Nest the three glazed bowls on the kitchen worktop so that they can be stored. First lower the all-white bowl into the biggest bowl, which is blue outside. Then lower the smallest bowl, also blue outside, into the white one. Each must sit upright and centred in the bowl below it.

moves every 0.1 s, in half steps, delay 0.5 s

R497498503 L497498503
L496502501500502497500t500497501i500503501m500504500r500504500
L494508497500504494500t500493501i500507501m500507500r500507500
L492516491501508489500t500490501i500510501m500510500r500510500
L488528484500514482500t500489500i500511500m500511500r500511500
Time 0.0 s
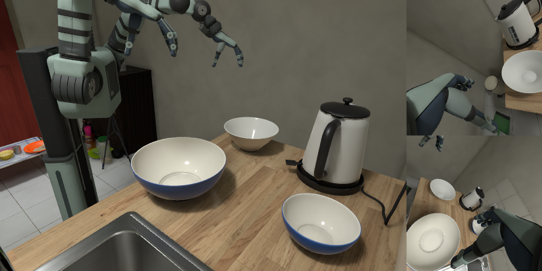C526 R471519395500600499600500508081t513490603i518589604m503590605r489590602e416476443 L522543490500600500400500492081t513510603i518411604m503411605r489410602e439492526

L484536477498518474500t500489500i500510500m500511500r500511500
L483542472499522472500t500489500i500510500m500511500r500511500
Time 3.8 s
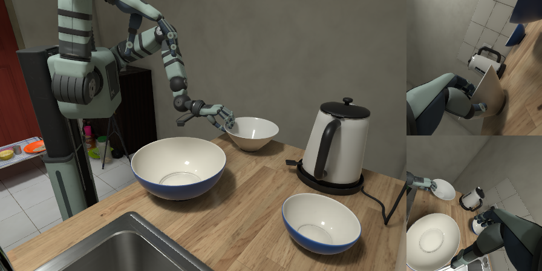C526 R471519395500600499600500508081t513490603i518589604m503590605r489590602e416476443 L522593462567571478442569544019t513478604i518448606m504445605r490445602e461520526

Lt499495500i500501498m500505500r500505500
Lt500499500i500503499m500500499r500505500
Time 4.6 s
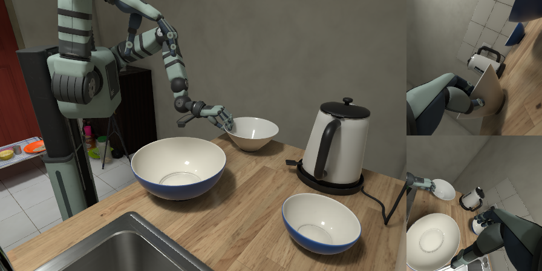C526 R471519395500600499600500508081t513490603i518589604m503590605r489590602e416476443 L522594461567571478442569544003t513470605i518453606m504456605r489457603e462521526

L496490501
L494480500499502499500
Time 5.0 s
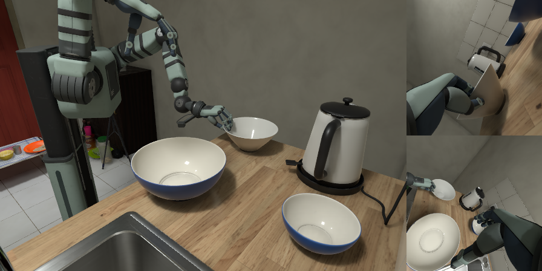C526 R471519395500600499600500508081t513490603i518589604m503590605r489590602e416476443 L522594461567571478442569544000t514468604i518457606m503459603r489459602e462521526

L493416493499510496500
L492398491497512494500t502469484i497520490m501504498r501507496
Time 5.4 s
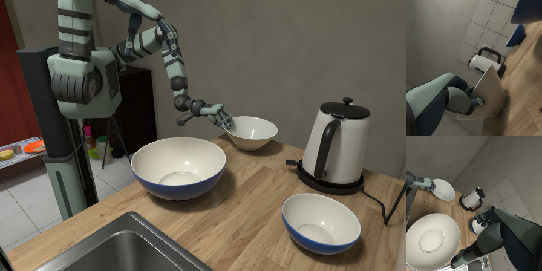C526 R471519395500600499600500508081t513490603i518589604m503590605r489590602e416476443 L522592461567571477442569544000t514469604i518457606m503459603r490459602e461520527

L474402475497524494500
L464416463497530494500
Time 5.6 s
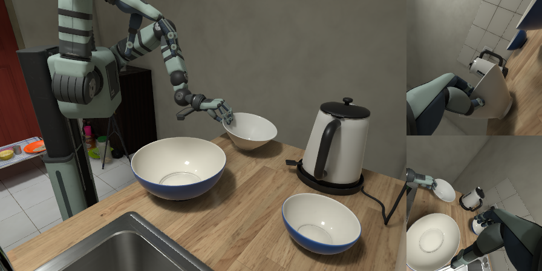C526 R471519395500600499600500508081t513490603i518589604m503590605r489590602e416476443 L522586460566571475444569546000t514470604i518458605m503459603r490458603e460516528

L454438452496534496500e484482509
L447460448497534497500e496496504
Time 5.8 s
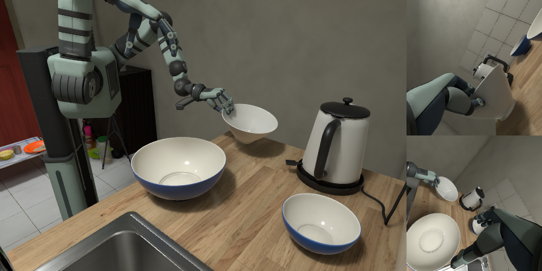C526 R471519395500600499600500508081t513490603i518589604m503590605r489590602e416476443 L521575459566570471447570548000t514471604i518459605m503460603r489458603e456509530

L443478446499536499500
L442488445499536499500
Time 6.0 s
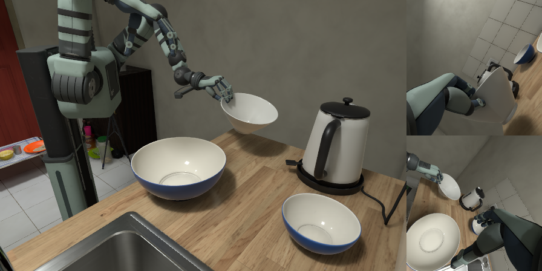C526 R470519395500600499600500508081t513490603i518589604m503590605r489590602e416476443 L519564457565568466452571551000t514471604i517458605m503460603r489459603e452502532

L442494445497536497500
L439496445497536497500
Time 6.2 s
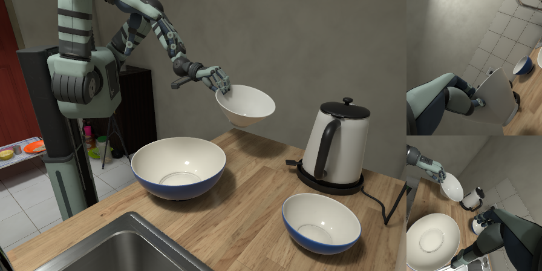C526 R471519395500600499600500508081t513490603i518589604m503590605r489590602e416476443 L515556452561567458459572556000t514471604i517458606m503460603r489459603e448498533

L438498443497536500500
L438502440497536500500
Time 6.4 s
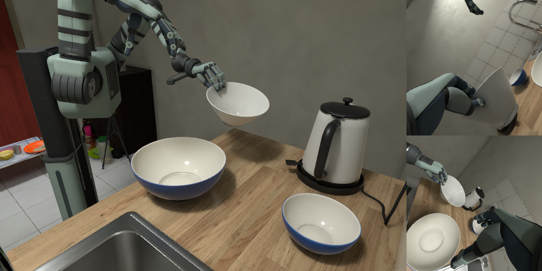C526 R471519395500600499600500508081t513490603i518589604m503590605r489590602e416476443 L511553447557567453464572560000t514471604i517458606m503460603r489459603e447497533

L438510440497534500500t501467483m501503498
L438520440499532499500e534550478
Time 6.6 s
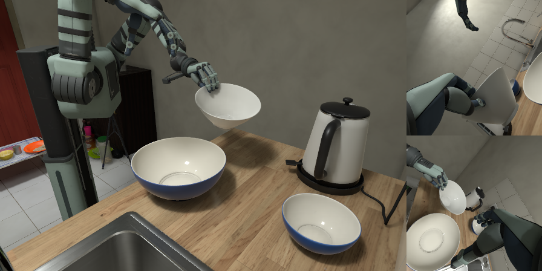C526 R471519395500600499600500508081t513490603i518589604m503590605r489590602e416476443 L503552439548568444475572565000t514471604i517458606m503460603r489459603e447497532

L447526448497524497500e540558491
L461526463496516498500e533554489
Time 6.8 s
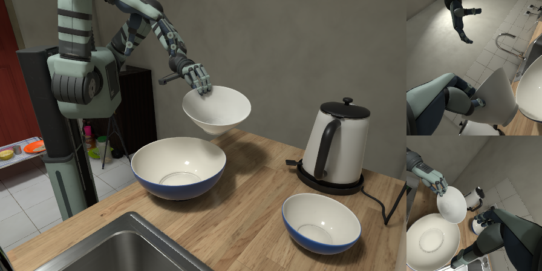C526 R471519395500600499600500508081t513490603i518589604m503590605r489590602e416476443 L497552433541567438484572568000t514471604i517458606m503460603r489459603e448499530

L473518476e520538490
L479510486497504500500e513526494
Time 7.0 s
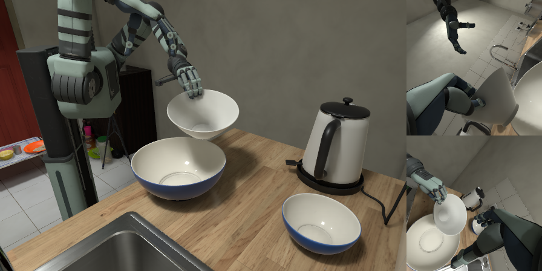C526 R471519395500600499600500508081t513490603i518589604m503590605r489590602e416476443 L492553427534568435490572569000t514471604i517458606m503460603r489459603e449501527

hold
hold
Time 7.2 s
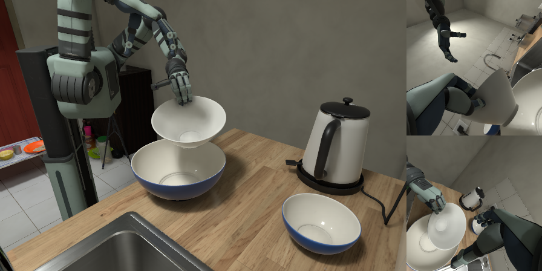C526 R470519395500600499600500508081t513490603i518589604m503590605r489590602e416476443 L484557419524568431500571570000t514471604i517458606m504459603r489458603e452505524

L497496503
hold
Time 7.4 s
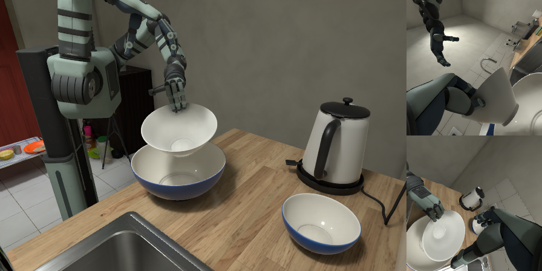C526 R471519395500600499600500508081t513490603i518589604m503590605r489590602e416476443 L481560415521568429504572570000t513471604i517458606m504459603r489458603e455511523

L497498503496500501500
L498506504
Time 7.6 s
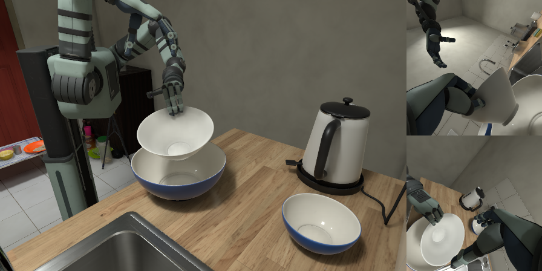C526 R471519395500600499600500508081t513490603i518589604m503590605r489590602e416476444 L479561413520568429504572570000t513471604i517458606m504459603r489458603e456513522

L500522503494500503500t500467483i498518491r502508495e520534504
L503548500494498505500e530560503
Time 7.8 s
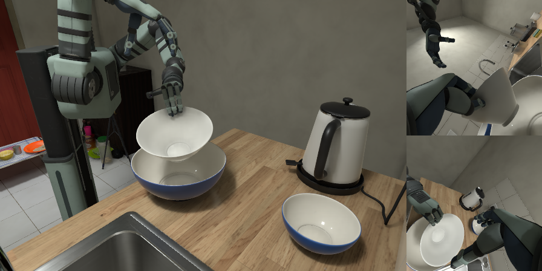C526 R470519395500600499600500508081t513490603i518589604m503590605r489590602e416476443 L479561413520568429504572570000t513471604i517458606m504459603r489458603e456513522

L506568497494498508500e535582503
L507576496495498510500e533592500
